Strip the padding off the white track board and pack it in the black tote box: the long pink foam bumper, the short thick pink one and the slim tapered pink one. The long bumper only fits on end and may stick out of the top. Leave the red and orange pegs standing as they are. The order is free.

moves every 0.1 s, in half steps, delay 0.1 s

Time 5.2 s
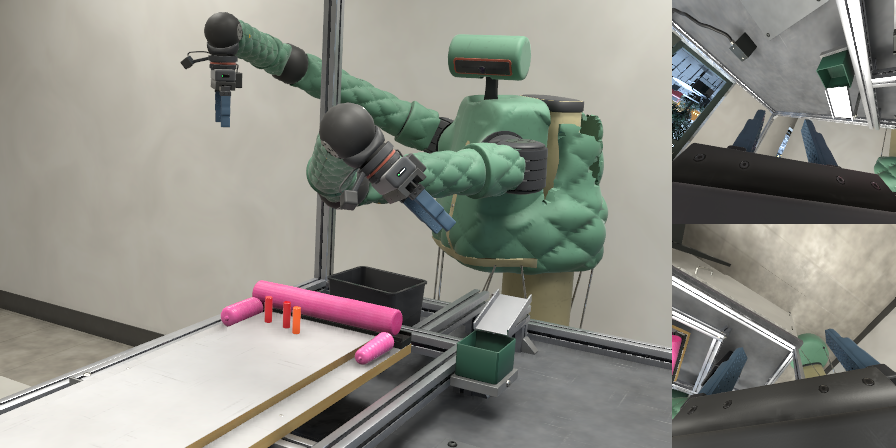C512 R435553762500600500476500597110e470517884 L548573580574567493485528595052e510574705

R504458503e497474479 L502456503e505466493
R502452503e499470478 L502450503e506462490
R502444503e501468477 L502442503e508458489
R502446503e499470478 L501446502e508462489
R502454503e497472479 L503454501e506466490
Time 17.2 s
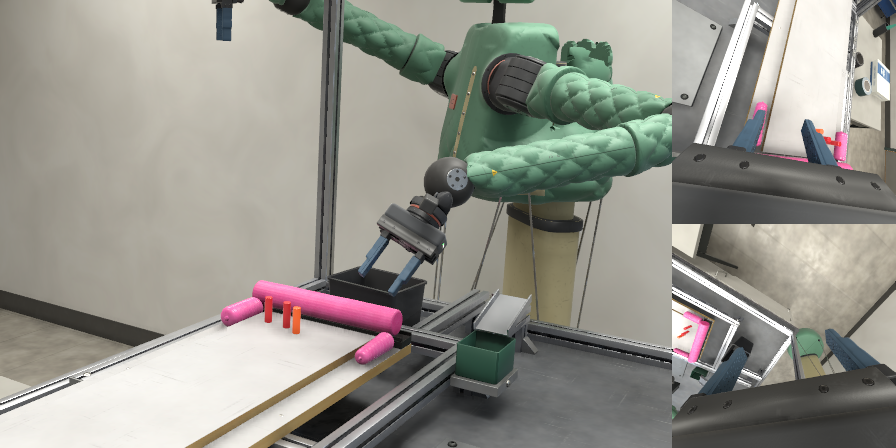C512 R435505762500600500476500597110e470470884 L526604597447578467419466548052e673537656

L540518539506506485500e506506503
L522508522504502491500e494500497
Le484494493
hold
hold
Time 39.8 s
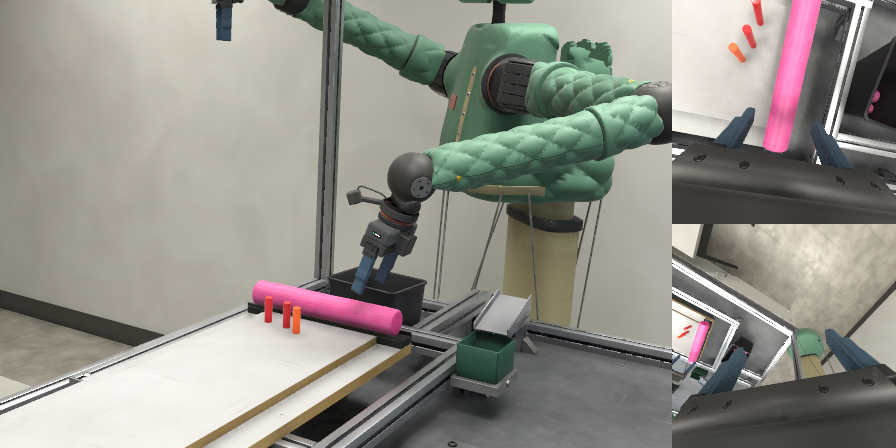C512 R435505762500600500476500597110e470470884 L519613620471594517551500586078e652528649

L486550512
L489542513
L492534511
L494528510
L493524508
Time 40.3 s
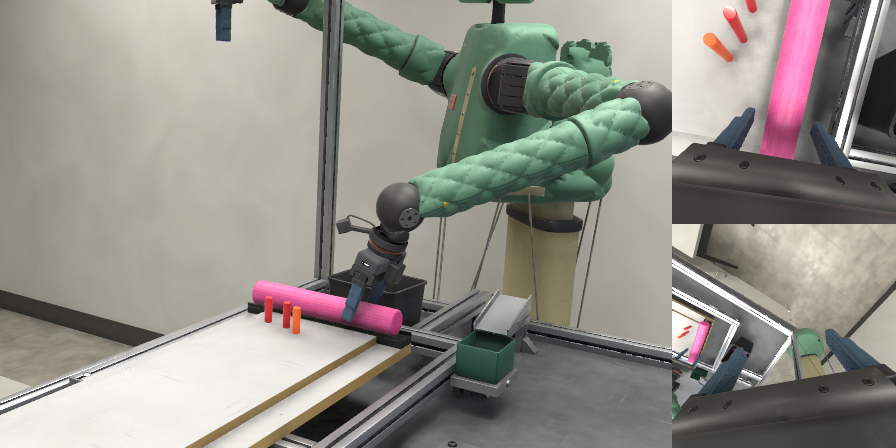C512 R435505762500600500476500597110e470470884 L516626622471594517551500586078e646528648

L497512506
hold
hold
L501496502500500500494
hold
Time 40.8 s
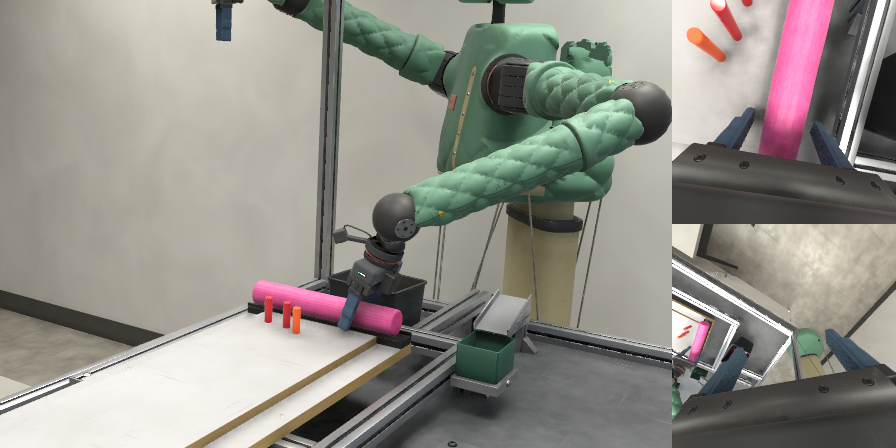C512 R435505762500600500476500597110e470470884 L515629623471594517551500586078e644528648

hold
L502496503500500500494
hold
L504496503500500500494
hold
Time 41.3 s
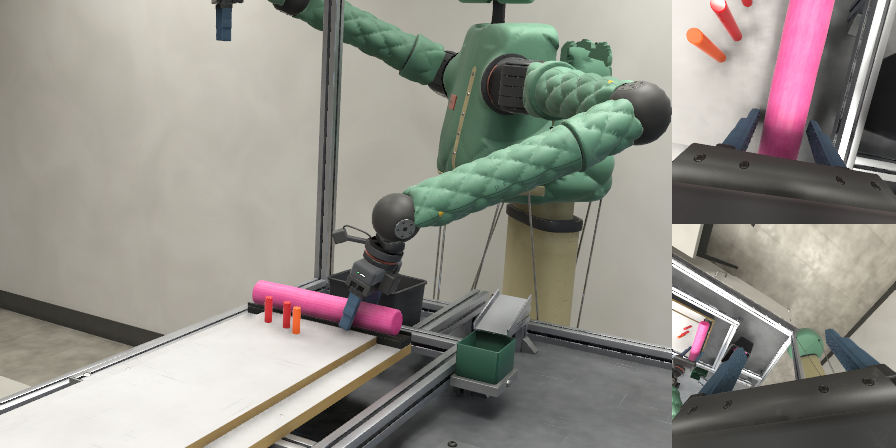C512 R435505762500600500476500597110e470470884 L515629623471594518551500586060e644528648

L502494503500500500494
hold
L501496502500500500494
hold
L502496503500500500494
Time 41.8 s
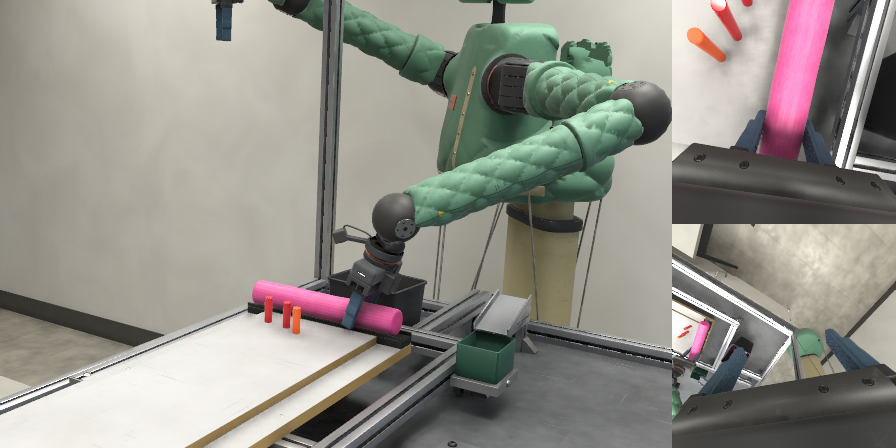C512 R435505762500600500476500597110e470470884 L515629623471594518551500586048e644528648

hold
L502496503498500501494
hold
L502496503500500500494
hold
hold
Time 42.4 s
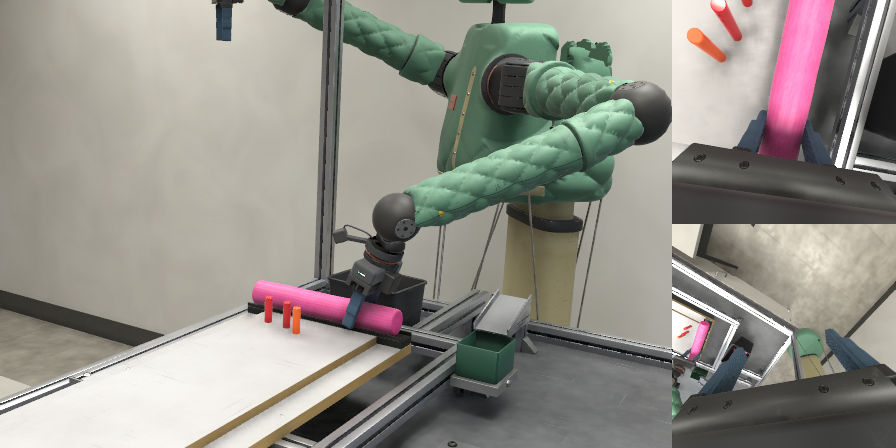C512 R435505762500600500476500597110e470470884 L515629623471594517551500586045e644528648

L502468503
L507438508501498497500
L521426530506490490500
L532430553511482483500
L539444563512478477500
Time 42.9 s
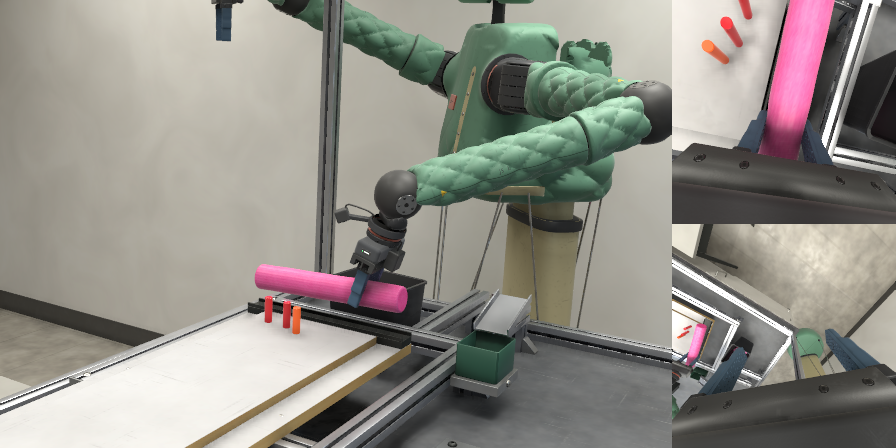C512 R435505762500600500476500597110e470470884 L518616628476595519544494589045e651528649

L542456568513476474500
L542458571513474474500
L543458572515474473500
L540456572516474475500e500506500
Re502504478 L537456571515474473500e497508499
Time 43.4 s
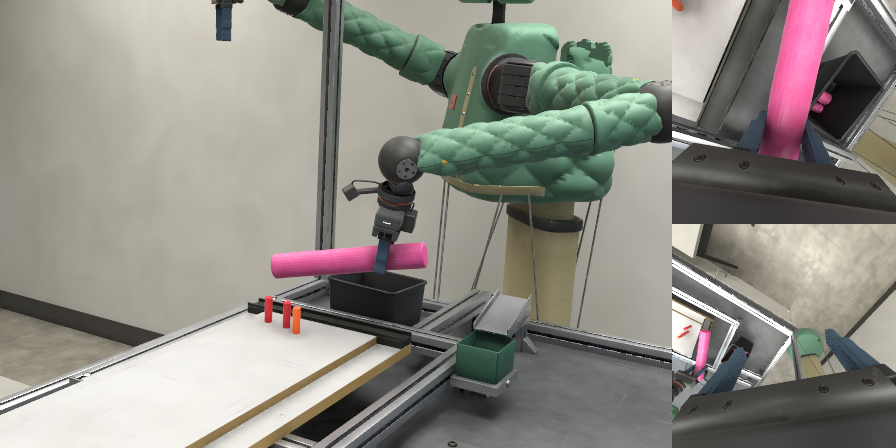C512 R435505762500600500476500597110e470470884 L529605646492596527518475595045e658528650

L532454569515474473500
L526452572515472473500
L524458567515474473500
L516458562515474473500
L512456562515472473500
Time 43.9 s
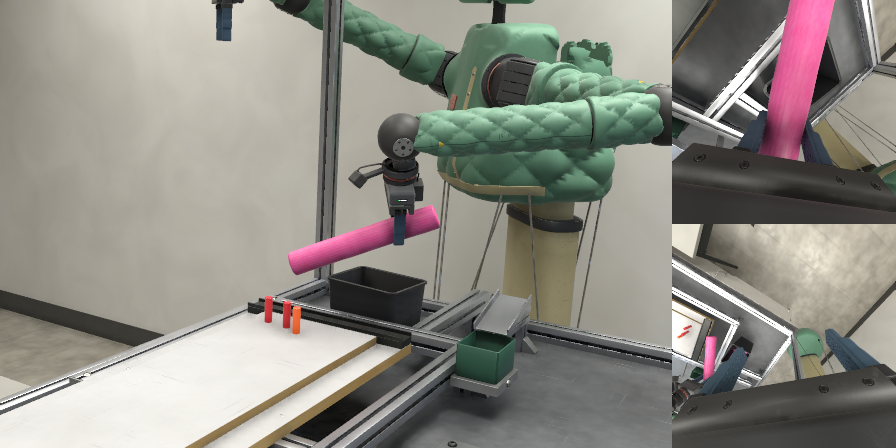C512 R435505762500600500476500597110e470470884 L535595662506593537491463593045e659529651

L511456560515474473500
L509456557515474473500
L505458554514474476500
L501458552514474476500
L499458551513474474500
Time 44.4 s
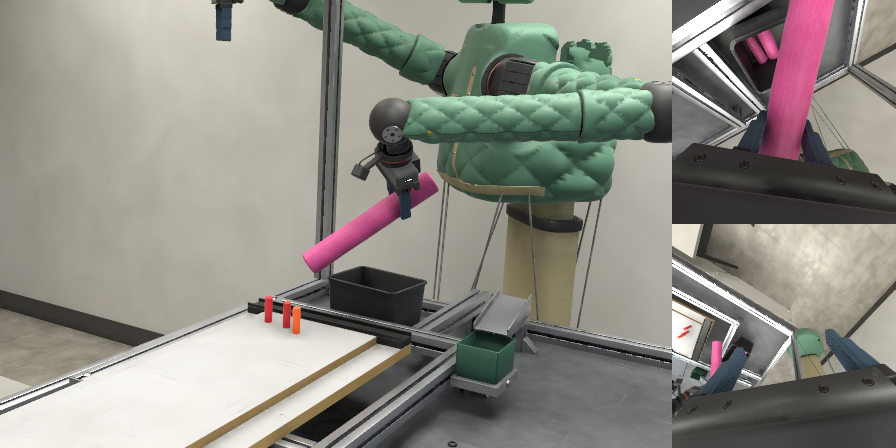C512 R435505762500600500476500597110e470469884 L537583678516583553456458579045e655527650

L493458550513474474500
L491460546514474476500
L489462543516474475500
L486464537514474476500
L483466535513474474500
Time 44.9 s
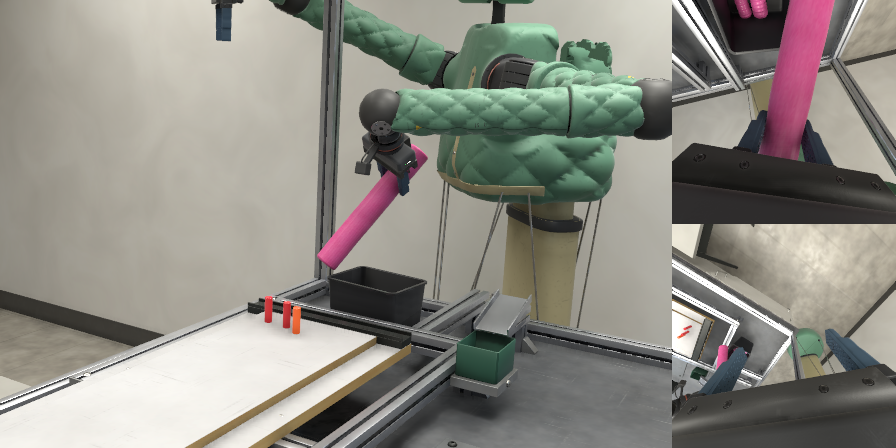C512 R435505762500600500476500597110e470469884 L534573689520571567429463560045e650526649

L482470533513474474500
L480474530514472476500
L480478525514474476500
L480480522514474476500
L479482521514474476500
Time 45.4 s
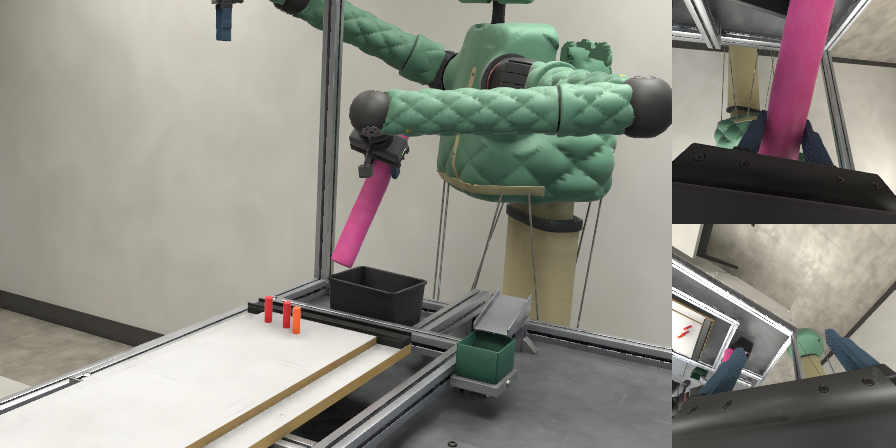C512 R435505762500600500476500597110e470469884 L528567696517557580410476536045e646525648

L480484518513472474500
L479484516511474475500
L480486513512476480500
L483488511511480483500
L490490510508484486500
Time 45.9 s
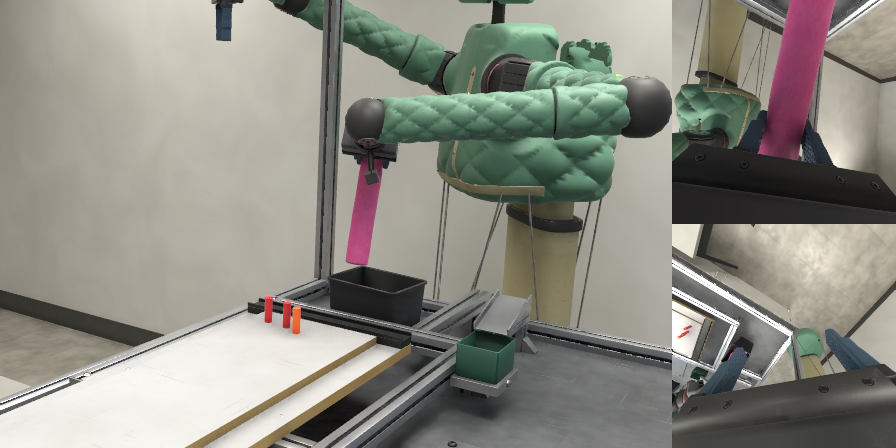C512 R435505762500600500476500597110e470469884 L522564699509545589401494513045e644525648

L493492508504490491500
hold
hold
hold
L502524508498500501500
L504554511495500503500
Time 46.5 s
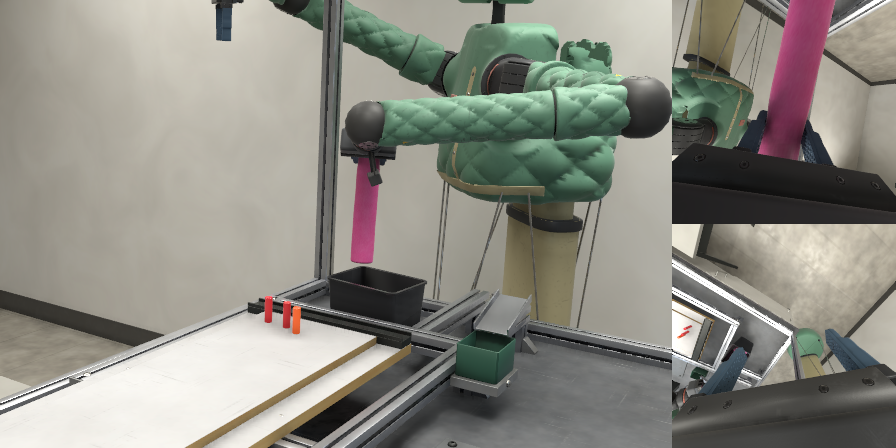C512 R435505762500600500476500597110e470469884 L521564700506543590400498508045e644525648

L506576515493500504500
L507588517492500502500
L508594518492500502500
L505592518490500503500e469502494
L505586518490500503500e467500493
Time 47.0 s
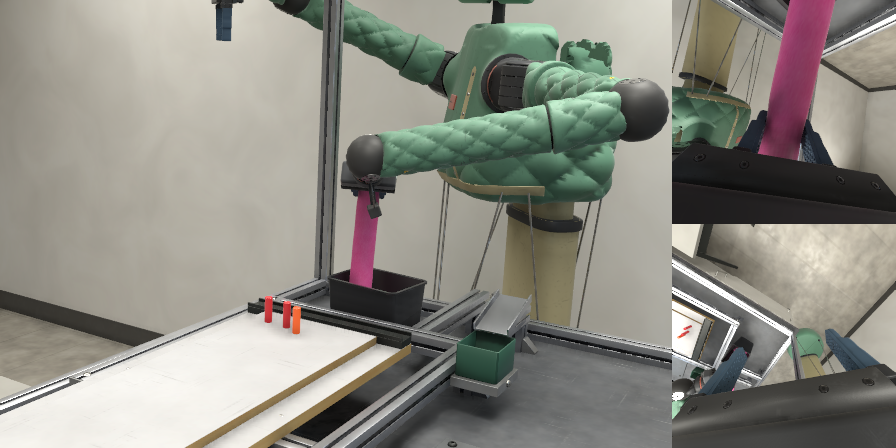C512 R435505762500600500476500597110e470469884 L522588703506548587400496509045e641527647

L506576515492500502500e467504493
L506560510493498504500e470506496
L505542509495498503500
L505536509497500502500
L504530507497500502500
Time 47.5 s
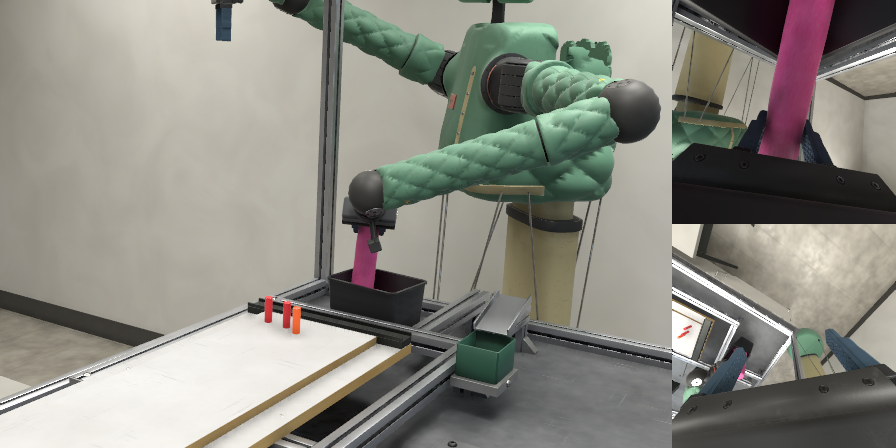C512 R435505762500600500476500597110e470469884 L523605706504553585401494508045e638528647

L503516505
L502502503
hold
hold
L502496503499500498527
hold
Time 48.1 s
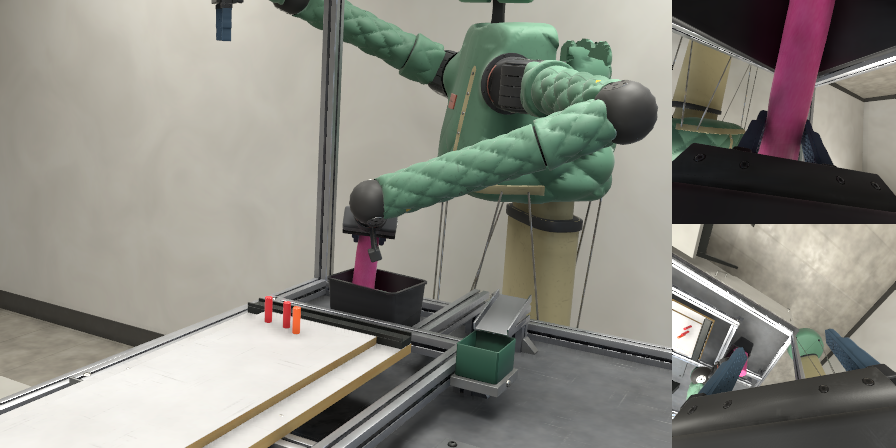C512 R435505762500600500476500597110e470469884 L523609707504554584401494508045e637528647

L501496502500500500500
hold
L501488490500500500514
L500474468
L499454445500500500515
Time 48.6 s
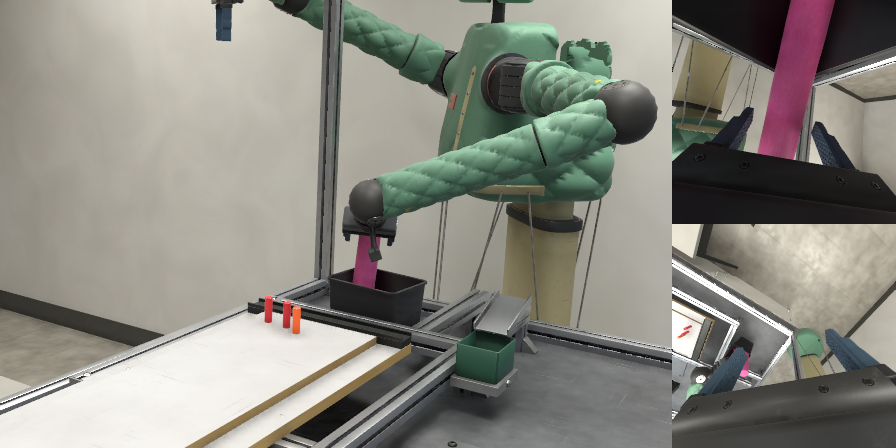C512 R435505762500600500476500597110e470469884 L523608706504554584401494509086e638528647

L500434429
L500424429500500500503
L498418439
L497424454
L499440466
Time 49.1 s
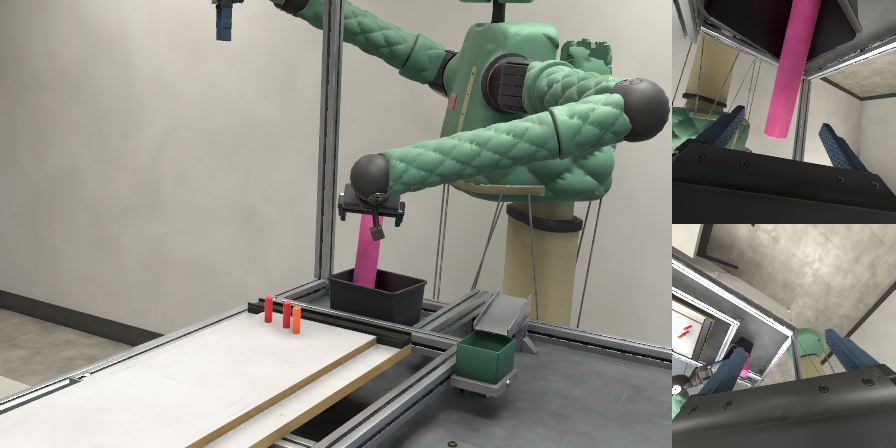C512 R435505762500600500476500597110e470469884 L523590687503554584401494508104e644526647

L501462481
L501482493
hold
L502496503
hold
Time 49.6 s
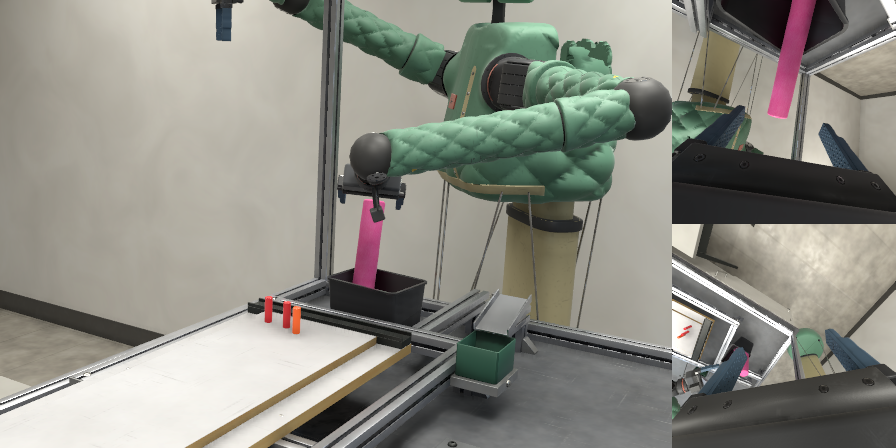C512 R435505762500600500476500597110e470469884 L522584683504554584401494508104e645526648

hold
hold
hold
hold
hold
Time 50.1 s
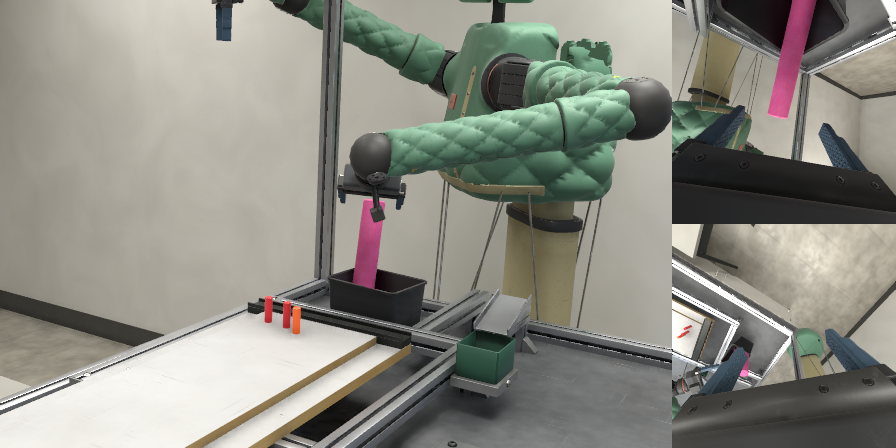C512 R435505762500600500476500597110e470469884 L522583683504554584401494508104e645526648

hold
hold
hold
hold
hold
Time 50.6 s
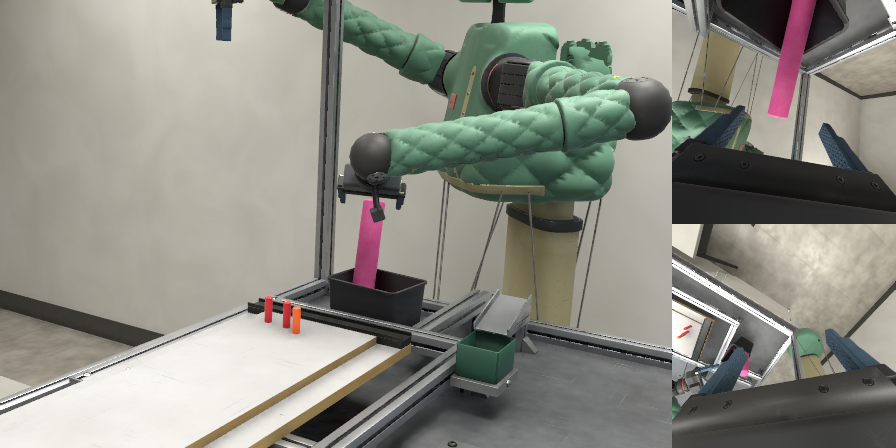C512 R435505762500600500476500597110e470469884 L522583683504554584401494508104e645526648

done
